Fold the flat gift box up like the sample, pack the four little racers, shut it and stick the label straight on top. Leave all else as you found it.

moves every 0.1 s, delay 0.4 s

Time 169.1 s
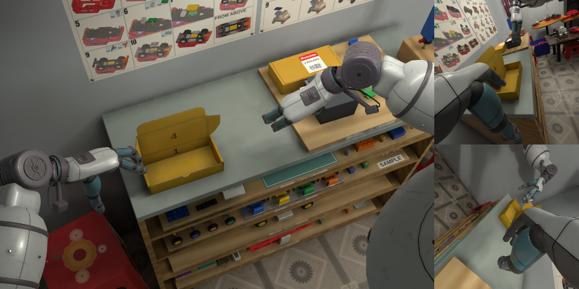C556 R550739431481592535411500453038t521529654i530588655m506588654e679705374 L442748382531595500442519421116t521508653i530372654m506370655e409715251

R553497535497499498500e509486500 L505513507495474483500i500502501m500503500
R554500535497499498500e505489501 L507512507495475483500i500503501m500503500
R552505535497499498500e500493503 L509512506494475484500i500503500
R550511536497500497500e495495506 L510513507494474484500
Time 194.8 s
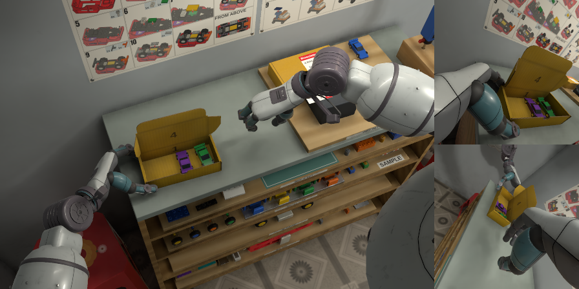C556 R537743430496596526401499487039t521528653i530587655m506587655e669707379 L454760401577556531535504407088t522496653i529388655m506387654e420731246

R558492522500504500500
R559493522500504500500 Lt500490501i500505501
R558496522500504499500 Lt500492501i500504501m500504500
R559497523499504499500 Lt500493500i500503500
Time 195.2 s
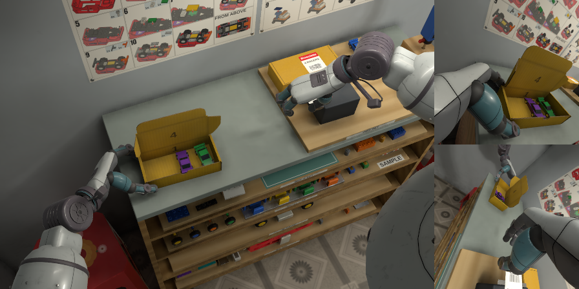C556 R562739439498596526400500493039t521528653i530587655m506587655e685700372 L454760401577556531535503407089t522497653i529388655m506387654e420731246

R558499523499503500500e522485484 Lt500491500i500504500
R558502523500503500500 Lt500487500i500507500m500505500
R558504523500504499500 Lt500488501i500506501
R558508523500504499500 Lt500490501i500505501
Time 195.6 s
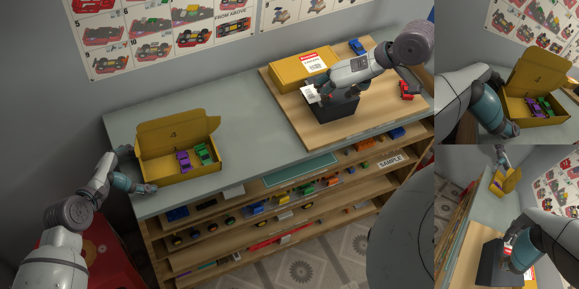C556 R583737448499596526400500498039t521528653i530587655m506587655e694695366 L454760401577556531535503407089t522497653i529388655m506387654e420731246

R557511523500504500500 Lt500492501i500504501m500504500
R555514522500504500500e509494491 Lt500491500i500505500
R551516521500504499500 Lt500487500i500507500m501505500
R542516518501504499500 Lt500485500i500508500m501506500
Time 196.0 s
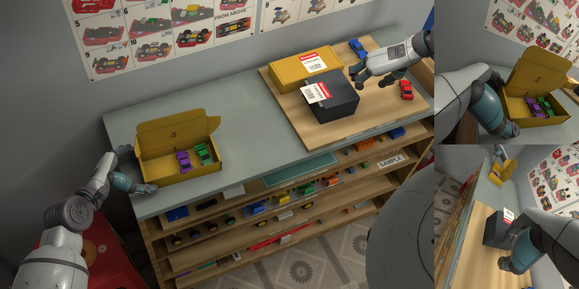C556 R610737459501597526400500503039t521528653i530587655m506587655e704689359 L454760401577556531535503407088t522496653i529388655m506387654e420732246

R531514514 Lt500486500i500507500
R518508507500502499500 Lt500488501i500506501m500505500
Lt500490501i500505501
R500499500 Lt500491501i500504501m500504500
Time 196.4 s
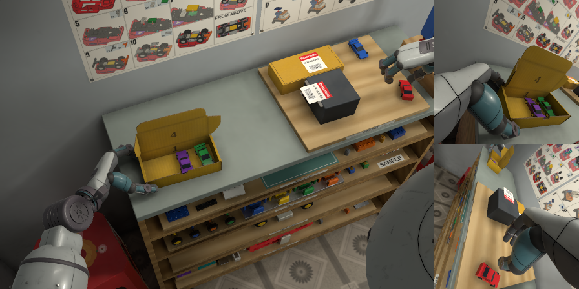C556 R633743468502597525400500509039t521528653i530587655m506587655e706688356 L454760401577556531535503407088t522496653i529388655m506387654e420732246

Lt500490500i500505500m500505500
Lt500485500i500508500m500506499
Lt500484500i499509500m500507499
Lt500485500i499508500
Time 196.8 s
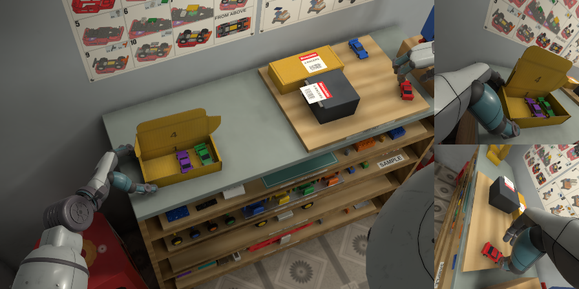C556 R639746471503597526401500511039t521528653i530587655m506587655e706688356 L454760401577556531535503407089t522496654i530388655m506387655e420731246

Lt500487500i500507500m500506500
Lt500488500i500506500m500505500
Lt500490500i500505500m500504500
Lt500491501i500504501
Lt499492501i500503501m500503500
R500505501500501500500 Lt499494500i500502500
R500517503500503500500 Lt500492500i500503500
R500525504500503500500 Lt500488500i500506500m500505500
R500524503 Lt500487501
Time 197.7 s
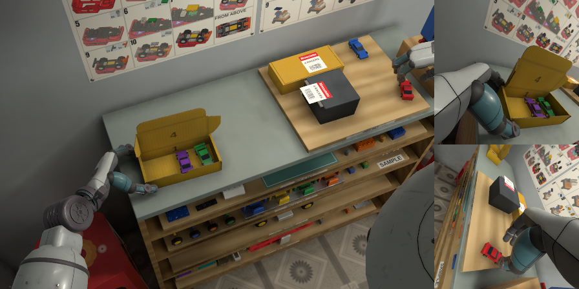C556 R639746471503597526401500511039t521528653i530587655m506587655e706688356 L454760401577556531535503407089t522497653i529388655m506388654e420731246

R500519501500501500500 Lt500489501
R499517500 Lt500491501i500504501m500504500
R499513500
R500508500 Lt500490500i500505500
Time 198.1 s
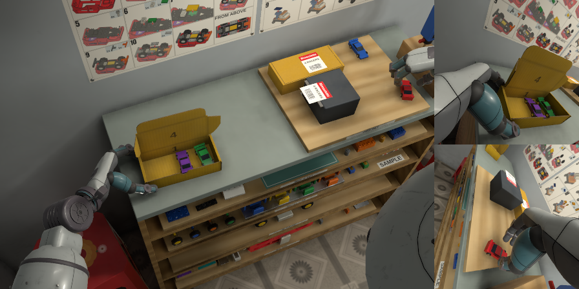C556 R639754472504597525401500514039t521528653i530587655m506587655e705692356 L454760401577556531535503407088t522496653i529388655m506387654e420731246

Lt500487500i500507500m501506500
Lt500485500i500508500
Lt500486500
Rt500503500i500497500m500497500 Lt499489500i500506500
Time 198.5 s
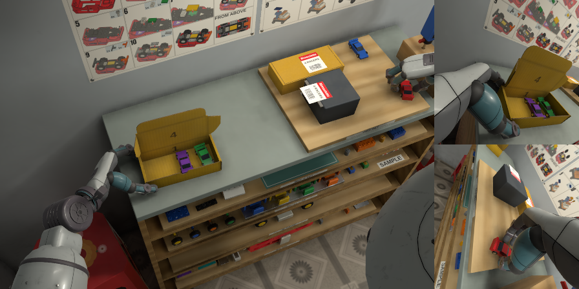C556 R639758472504597526401500515039t521528653i529587655m506587655e704694356 L454760401577556531535503407089t522496653i529388655m506387654e420731246

Rt500507500i500493500m500493500 Lt499490500i500505500m500505499
Rt500510500i500490500m500490500 Lt499491501m500504500
Rt500511500i501488500m500493500 Lt500492501i500503501
R502504500t500502499i501497499m500500499 Lt500493500m500503500
Rt500503498i500497498m500500499 Lt500492500m500504500
Rt501508498i500494498m500497499 Lt500489500i499506500m500505499
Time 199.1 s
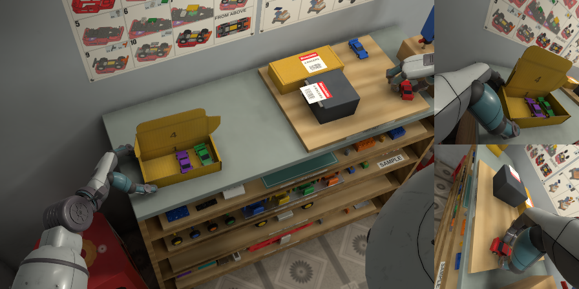C556 R639758472503597526401499515031t521532653i529585655m506583655e704694356 L454760401577556531535503407088t522496653i530388654m506388654e420731246

Rt501510498i500490498m500494499 Lt500487500i499507500
R502499500 Lt500488501m500505500
R502491500t500510498i500490498e503492500 Lt500490500i500505500
R501478500t501512498e504487501 Lt500491500i500504500m500504500
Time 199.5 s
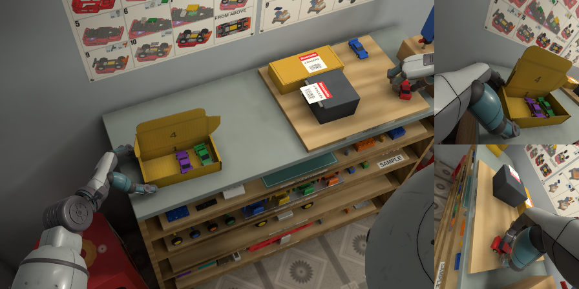C556 R639759472503597526401499515026t521536653i530582655m506580654e704694356 L454760401577556531535503407089t522496653i530387655m506387654e420731246

R500463500t501512497 Lt500492500
R499464499t501512497 Lt500493501i500503501
R500480499 Lt499494501i500502501m500503500
Lt499495501i500502500
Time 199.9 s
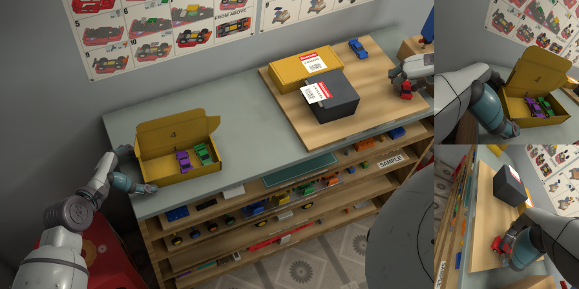C556 R639756472504597526401500515023t521535653i530580655m506578654e706691356 L454760401577556531535503406088t522497653i529388655m506388654e420731246

R501501501 Lt499493500i500503500
Lt500488500i500506500m500505500
Lt500485500i500508500
R498499499 Lt500487501i500507501
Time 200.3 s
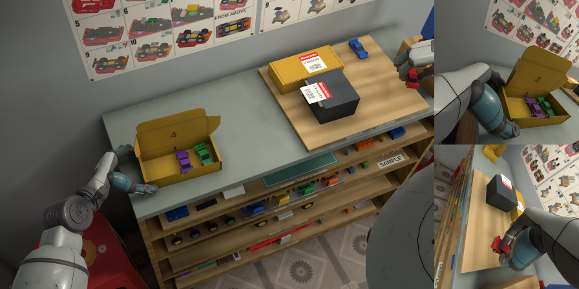C556 R639745472504597526401500515023t521536653i530580655m506578655e706688356 L454760401577556531535504407089t522497653i529387655m506387654e420731246

R485495494500499500500 Lt500489501i500505501
R470490487500498500500 Lt500491501i500504501m500504500
R456486481500497500500 Lt500490500i500505500m500505500
R448485478500496500500e496499506 Lt500486500i500508500m501506500
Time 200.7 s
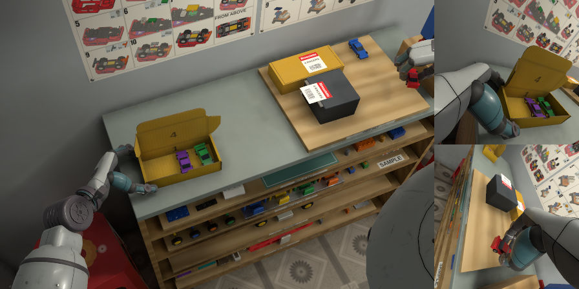C556 R639745472504597525401500515023t521536653i530580655m506578655e706688356 L454760401577556531535503407088t522496653i529388655m506387654e420731246

R444487478500495500500e492501510 Lt500485500i500509500
R443489479500495500500 Lt500486500i500508500
R442491478500496501500 Lt500488500i500506500
R443493478500496501500 Lt500489500
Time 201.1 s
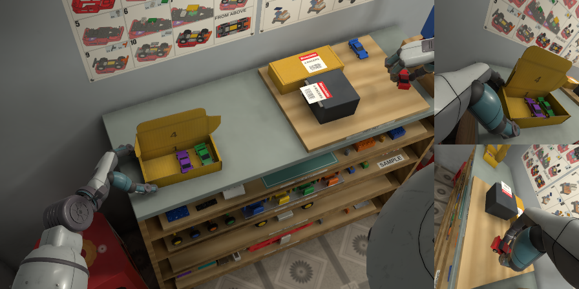C556 R626741466503597526401500512023t521536653i530580655m506578655e706688357 L454760401577556531535503406088t522496653i529388655m506387654e420731246

R443494478500495501500 Lt499490501i500504501m500504500
R443496478500495500500e479510518 Lt500492501
R442498478499495500500e477509519 Lt500493501i500503501
R442499478500495501500 Lt500491500i499504500
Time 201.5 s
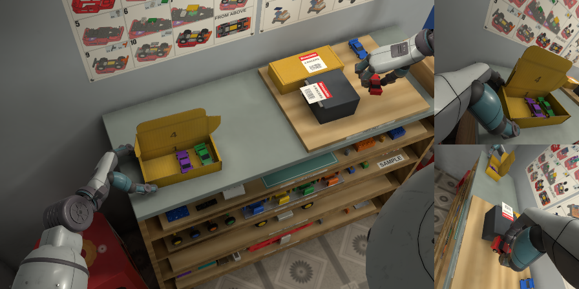C556 R605737458502596526400501506023t521536653i530580655m506578655e702690361 L454760401577556531535503407088t522496653i530388655m506388654e420731246

R443501477500495501500 Lt500486500i499507500m500506499
R443503476500495500500 Lt500484500i500509500
R444504477500495500500 Lt500485500i500508500
R443505476500495500500 Lt500487501i500507501
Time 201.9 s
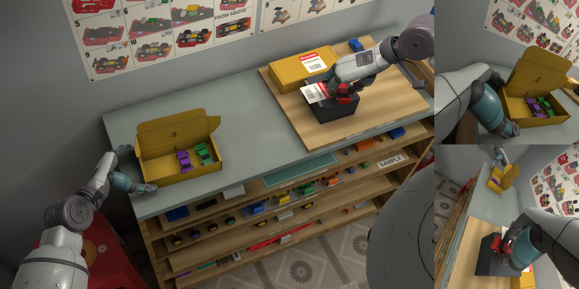C556 R578735447500597526400500499023t521536653i530580655m506578655e690695370 L454760401577556531535503407089t522497654i530388655m506387655e420731246

R444506477500495501500e465512518 Lt499489500i500505500m500505500
R444507476500495501500 Lt499490500m500504500
R444508476500496500500t501512497
R443509476500496500500 Li500505501
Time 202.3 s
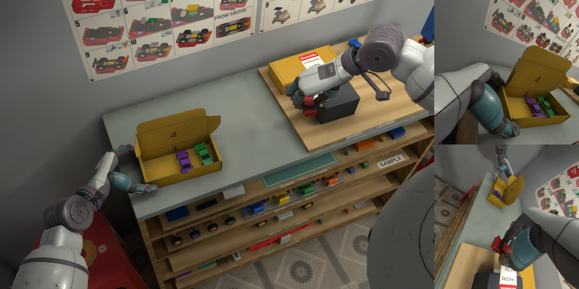C556 R557736438498597526400500492023t521536653i530580655m506578655e680700376 L454760401577556531535503407088t522496653i529388655m506388654e421731246

R443509477500495501500 Lt500492501i500504501
R444509477500495501500 Lt500493501i500503501m500503500
R444509478500495500500t501513497i500491498e454510511 Li500503500
R443510479500495500500t501515496i500490497e452508510 Lt500490500i500505500m500504500
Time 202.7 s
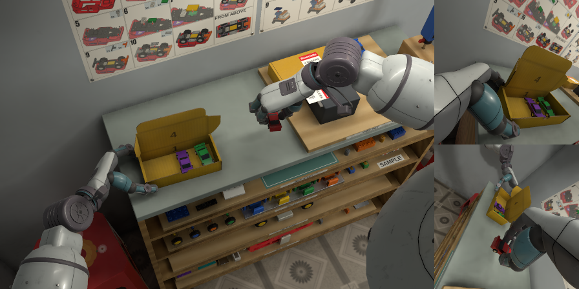C556 R531740427497597526401501485023t521536653i530580655m506578655e659708384 L454760401577556531535503407088t522496653i529388654m506387654e420731246

R443511481501495501500t501516496i500489497m500495499e450508507 Lt500485500i500508500m500506500
R442511481500496501500e449509505
R442511484500496501500m500495498 Lt500487500
R442510486500496501500 Lt500488500i500506500
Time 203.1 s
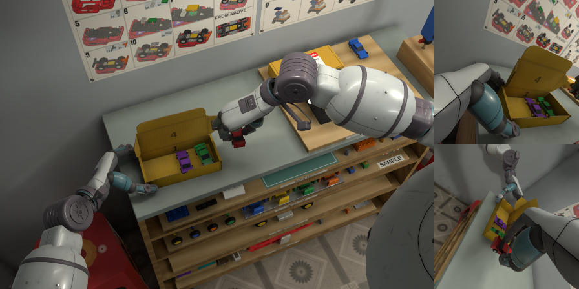C556 R510743418495597525402500479023t521536653i530580655m506578655e644712387 L454760401577556531535503407089t522497653i529388655m506387654e420731246

R446508490501496500500 Lt499490501i500505501m500505500
R453508493501496500500 Lt499491501i500504501m500504500
R471513497 Lt499492501
R490521499500499501500 Lt500490500
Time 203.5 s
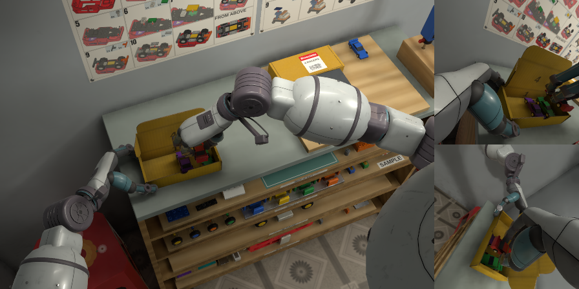C556 R483749409493597524404500472023t521536653i530580655m506578655e617715390 L454760401577556531535503407088t522496653i530388655m506387654e420731246

R501521501 Lt500486500i500508500m500506499
R502517501t501511498i499492498m500496499 Lt500484500i500509500
R500514501
R500514501t501512497 Lt500486500i500507500
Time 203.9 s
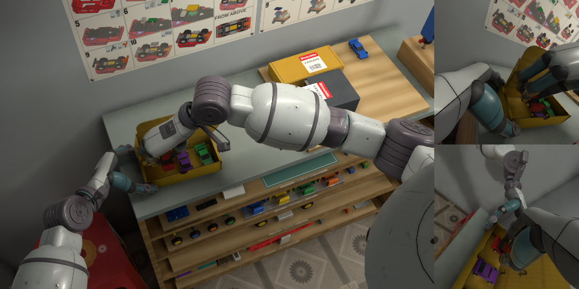C556 R466752406492597525405501468023t521536653i530580655m506578655e604716389 L454760401577556531535503407089t522497654i530388655m506387654e420731246

R504509501 Lt499487500i500506500m500505500
R509504503 Lt499489500i500505500
R511500504 Lt499490500m500504500
R510500504 Lt499491500i500504500
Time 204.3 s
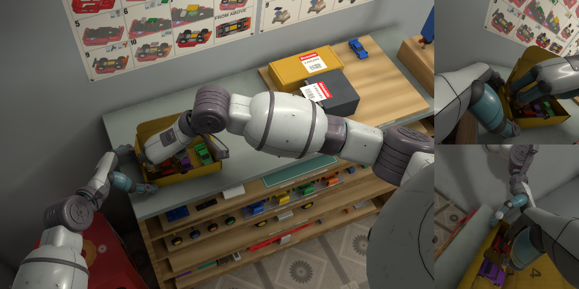C556 R467760406492597525405500468023t521536654i530580655m506578655e604719387 L454760401577556531535503407088t522496653i530388655m506388654e420731246

R506500502 Lt499493501i500503501
Lt500494501m500503500
Li500502500
Lt500492500i500504500m500504500
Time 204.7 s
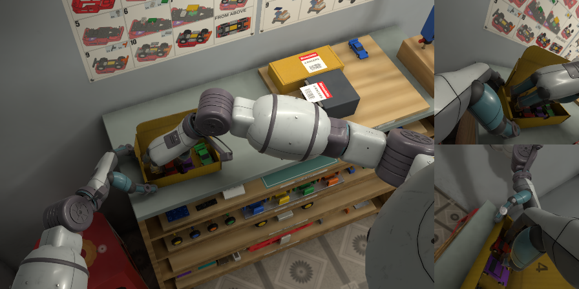C556 R469762407491597525405500468023t521536653i529580655m506578655e607721386 L454760401577556531535503407088t522496653i530388654m506387654e420731246

Rt501509498i500493498m500497499 Lt500487500i500507500m500505500
Rt500504499i500497499m500499499 Lt500485500i500508501m500506500
Rt500499500i500501500m500501500 Lt500486501
Lt499489501i500506501m500505500
Rt500499500i500501500m500501500 Lt499490500i500505500
